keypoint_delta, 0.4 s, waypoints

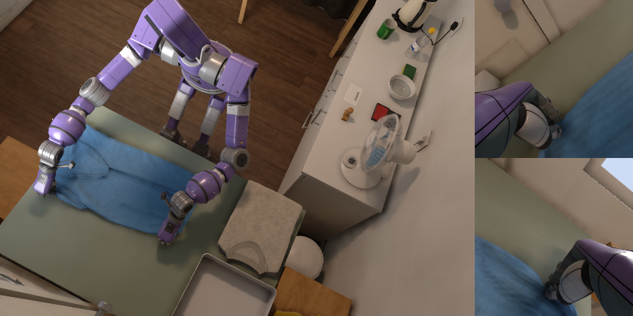R -500 1609 497, 1 100 3, -43 3 -90, 0, tips 15 39 125, 21 50 126, 4 50 125, -13 47 122. L -31 1612 337, 1 100 3, 43 -3 90, 0, tips 18 -46 121, 24 -59 125, 4 -56 125, -12 -54 122. Base. Camera 2426, 15 91 40, 99 -16 0

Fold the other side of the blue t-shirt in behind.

R500502500500501499500501499t506537480i497477488m501489494r500500500 L499502500500500500500500500t501476487i496521491m500509496r500502500 B500500500
